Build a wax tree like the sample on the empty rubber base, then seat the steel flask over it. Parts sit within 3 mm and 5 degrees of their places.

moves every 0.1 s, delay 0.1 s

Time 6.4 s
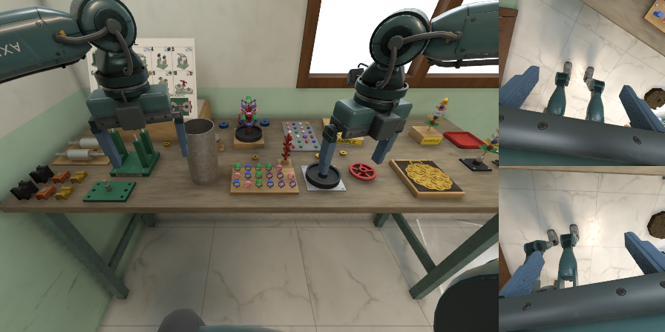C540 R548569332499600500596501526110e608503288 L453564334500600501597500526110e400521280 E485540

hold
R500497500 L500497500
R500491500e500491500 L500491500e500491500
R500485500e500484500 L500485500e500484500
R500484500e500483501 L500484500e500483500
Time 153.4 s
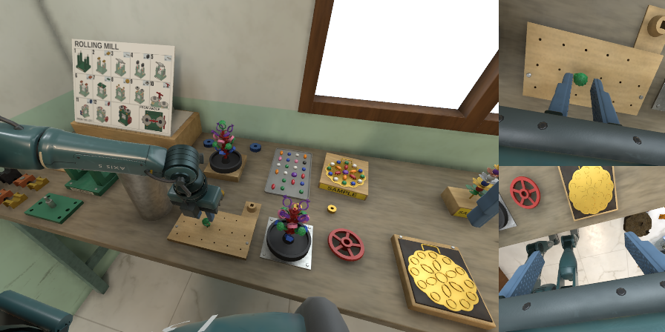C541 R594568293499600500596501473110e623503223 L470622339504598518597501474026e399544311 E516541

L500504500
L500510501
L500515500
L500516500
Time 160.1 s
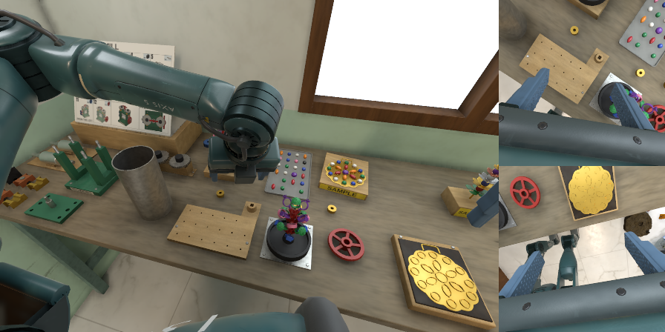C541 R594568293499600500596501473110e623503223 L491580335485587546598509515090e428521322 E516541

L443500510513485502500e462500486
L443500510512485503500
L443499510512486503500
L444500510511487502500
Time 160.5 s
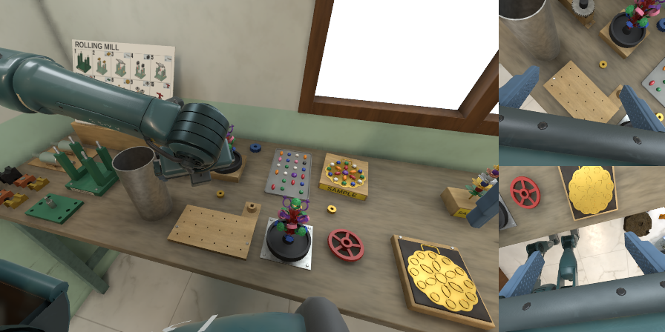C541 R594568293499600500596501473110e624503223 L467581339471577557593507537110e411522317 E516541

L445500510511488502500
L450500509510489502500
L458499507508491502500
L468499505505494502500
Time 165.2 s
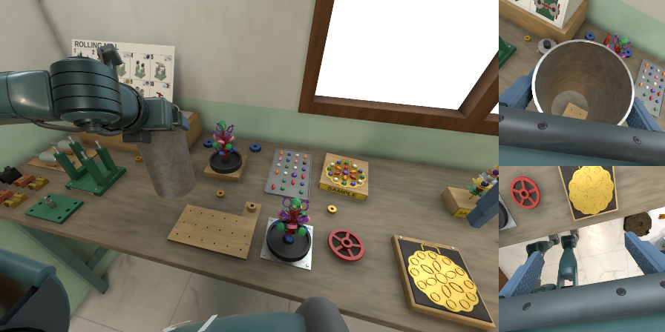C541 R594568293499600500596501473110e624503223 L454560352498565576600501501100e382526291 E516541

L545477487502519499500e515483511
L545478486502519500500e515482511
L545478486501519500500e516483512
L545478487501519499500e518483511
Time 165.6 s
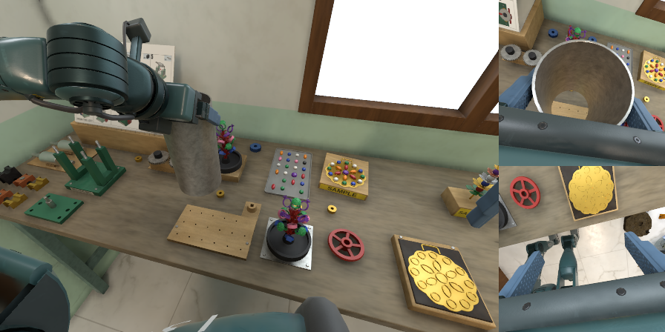C541 R594568293499600500596501473110e624503223 L473552346520564574597501474100e388519296 E516541

L545479487501519499500e518483511
L544480486501519500500e518483510
L544480486501519500500e520485511
L544481486501519499500e521487511
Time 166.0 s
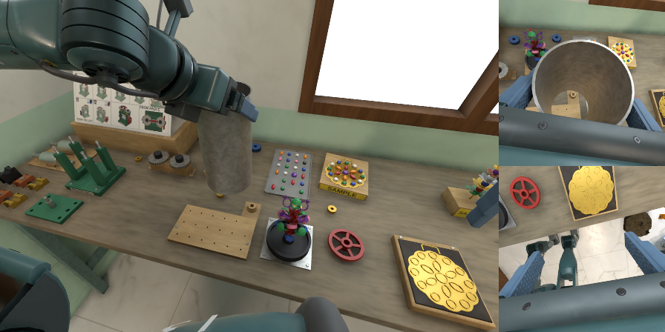C541 R594568293499600500596501473110e624503223 L492544341539564566585501448100e395512301 E516541

L543483486501519499500e522488511
L542484487500518499500e522490511
L540486487500518500500e522493512
L538489488501519499500e522496511
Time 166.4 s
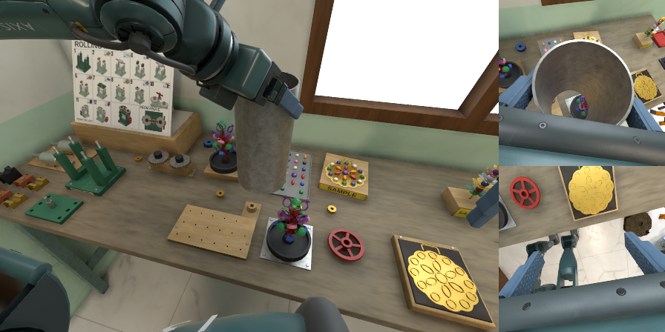C541 R594568293499600500596501473110e624503223 L508539336554564554570501429100e404507306 E516541

L534495489501519499500e518502512
L529501490501518499500e515505511
L519509492500517500500e509510510
L511514495500514500500e503513508
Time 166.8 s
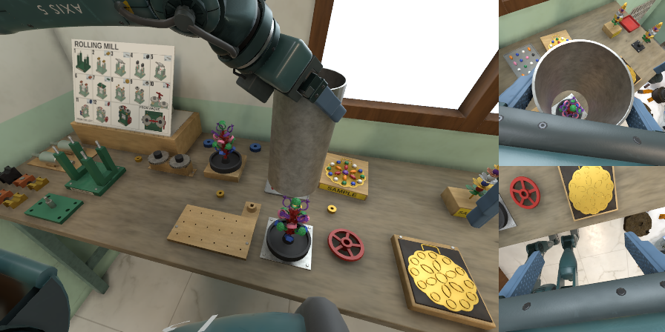C541 R594568293499600500596501473110e623503223 L525537331568564536546501411100e413508311 E516541

L503513498500509500500e499512505
L500509499e498507502
L499503499500501499500e498502500
hold
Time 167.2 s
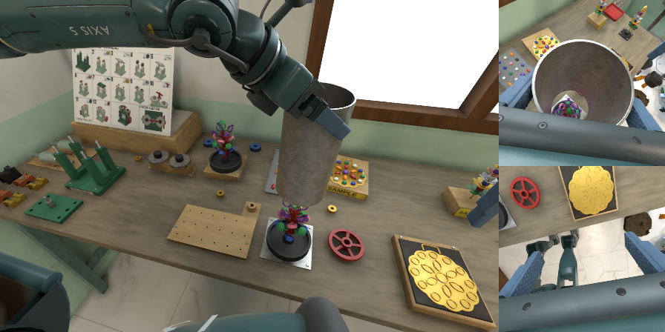C541 R594568292499600500596501473110e623503223 L529543330573564526532501405100e414512314 E516541

L498497499
hold
L499497499
L499501499
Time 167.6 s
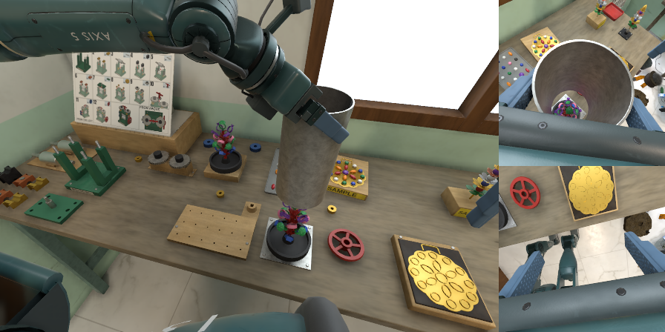C541 R594568293499600500596501473110e623503223 L529544330573564525532501405100e413512314 E516541

L499507499501500500500
L499514499
L499519499
L499525498
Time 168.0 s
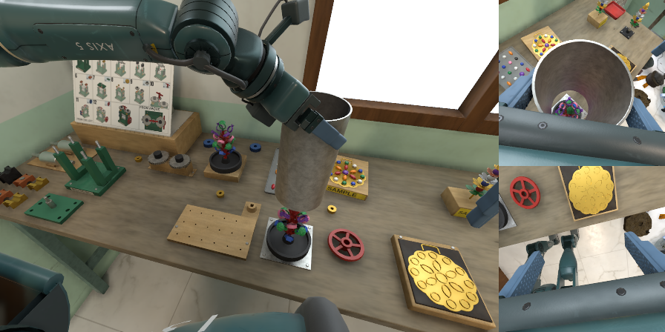C541 R594568293499600500596501473110e623503223 L529548330573564526532502405100e413514315 E516541

L498529499
L499533498
L499534499e503514505
L499535498e504515505
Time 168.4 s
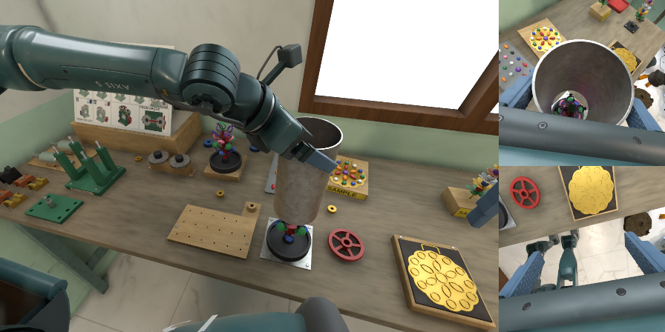C541 R594568293499600500596501473110e623503223 L529561330573563526532502405100e413520317 E516541

L499534498
L498532498
L498530498
L499525499
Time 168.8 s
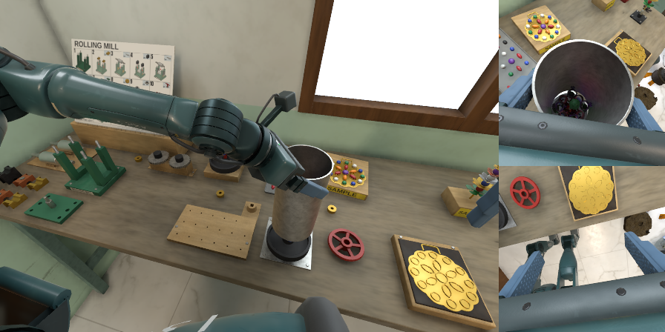C541 R594568293499600500596501473110e623503223 L529576330573564526532502405100e415528319 E516541

L499520499
L499513499
L499509499
L499503499
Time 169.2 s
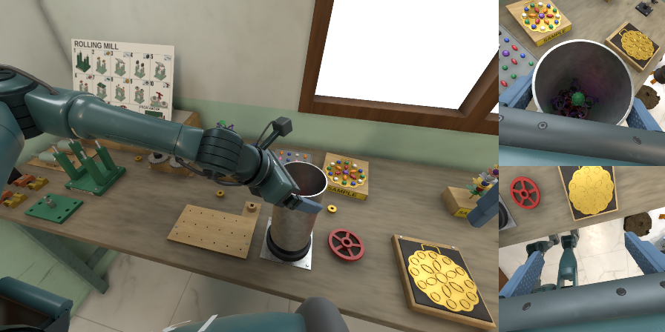C541 R594568293499600500596501473110e623503223 L529587330572564526532502405100e415535321 E516541

hold
L499497498500500500500
hold
hold
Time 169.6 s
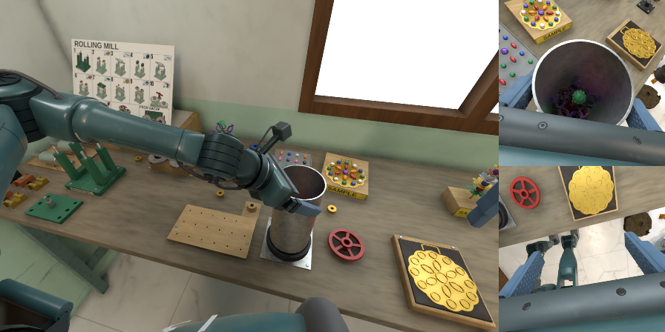C541 R594568293499600500596501473110e623503223 L528588330572564526532502405100e416536321 E516541

L500497500
L500499499501500500500
L500500499
L500500499
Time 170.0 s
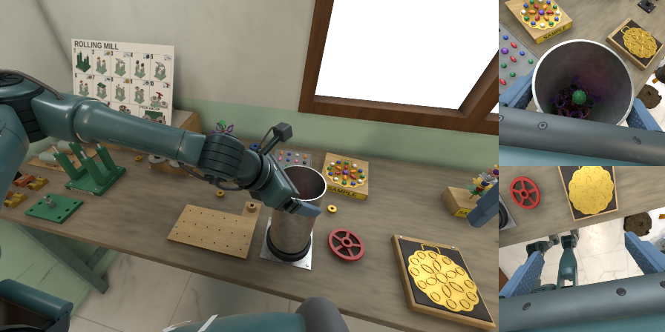C541 R594568293499600500596501473110e623503223 L529589330572564526532503405100e416536321 E516541

L500499499
L499500499
L499501499
L499502499
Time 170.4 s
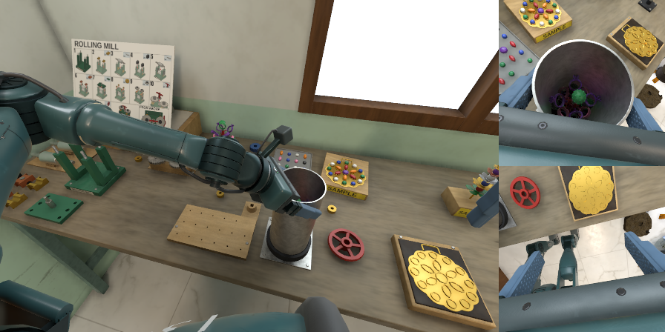C541 R594568293499600500596501473110e623503223 L529590330572564526532503405100e416537321 E516541

L499502499
L499502499
L499502499
L500502499
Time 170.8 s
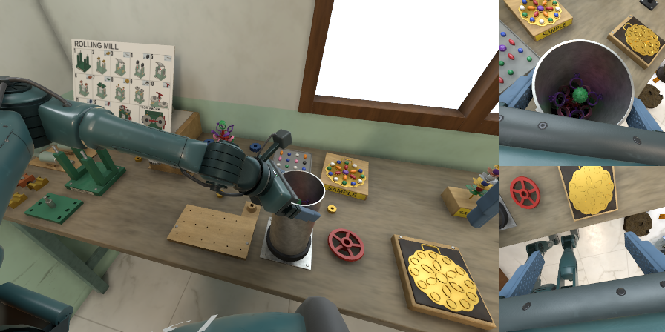C541 R594568293499600500596501473110e623503223 L529592330572564526532503405100e416539321 E516541

hold
L499499499
hold
hold
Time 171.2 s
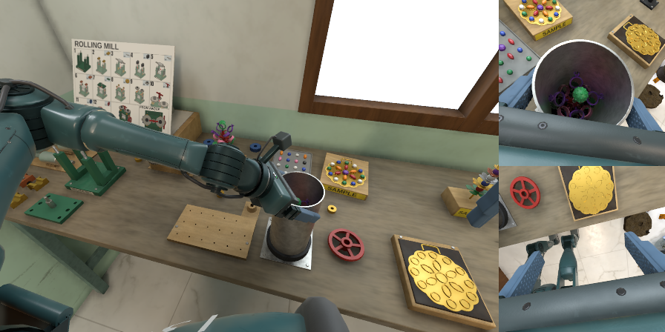C541 R594568293499600500596501473110e623503223 L529593330572564526532503405100e416540321 E516541

L499497499
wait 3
L500500500500500500510
hold
hold
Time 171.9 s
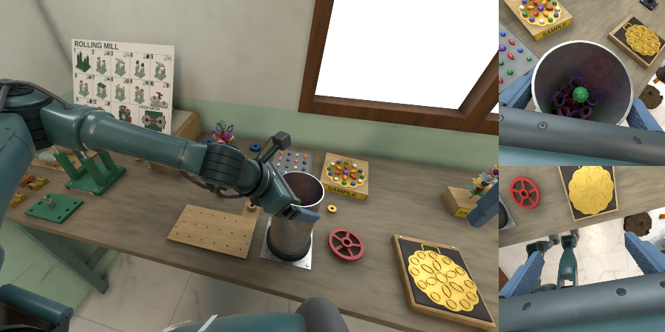C541 R594568293499600500596501473110e623503223 L529592330572564526532503405106e416540321 E516541

hold
L499501500
L499494499499500504500
L498486499497500509500
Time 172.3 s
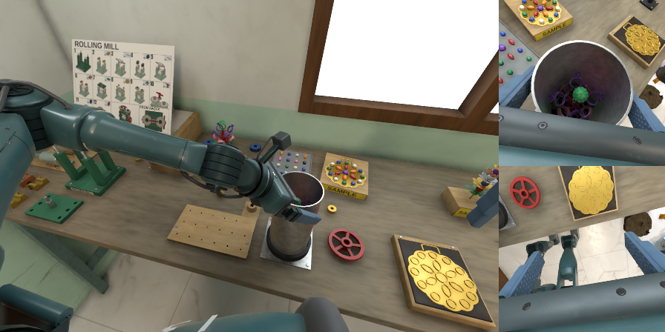C541 R594568293499600500596501473110e624503223 L529593330572564526532503405110e416540321 E516541

L496476499496500513500
L492471498495500516500
L488467497494500517500
L486466495494499517500
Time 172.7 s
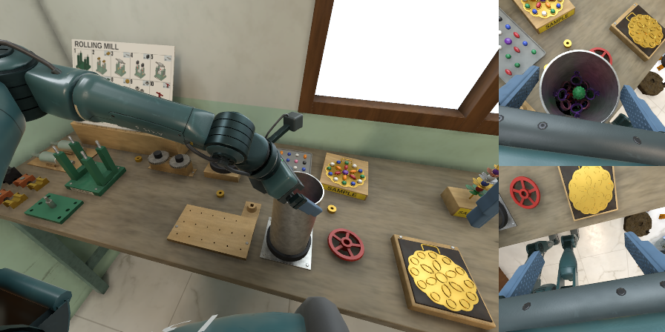C541 R594568293499600500596501473110e623503223 L527584330560576523532503405110e420525321 E516541

L484468495494499516500
L484470494495500515500
L486476495496500512500
L490483496497500509500
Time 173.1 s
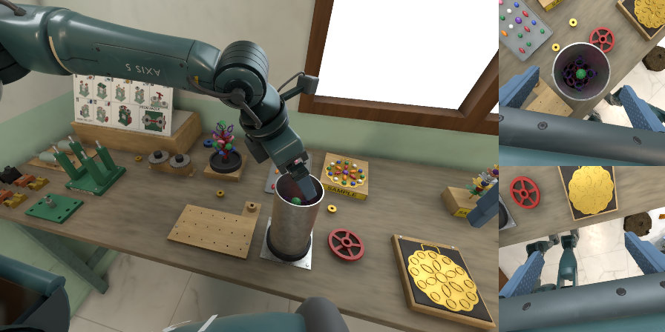C541 R594568293499600500596501473110e623503223 L521570327541590517532503405110e423513318 E516541

L494491498498500505500
hold
hold
L500500500
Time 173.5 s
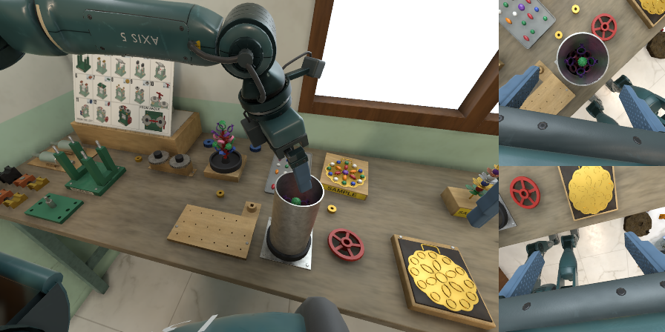C541 R594568293499600500596501473110e623503223 L518565326534593514532503405110e424510317 E516541

hold
hold
hold
hold
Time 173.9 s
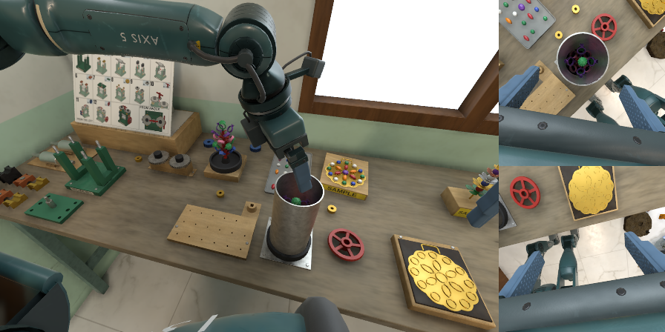C541 R594568293499600500596501473110e623503223 L518565326534593514532503405110e424510317 E516541

hold
hold
hold
hold
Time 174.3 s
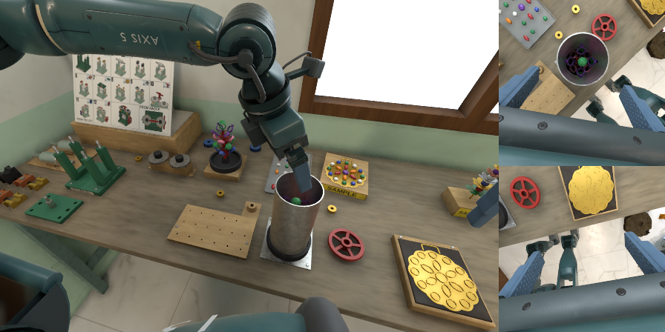C541 R594568293499600500596501473110e624503223 L518565326534593514532503405110e424510317 E516541

done
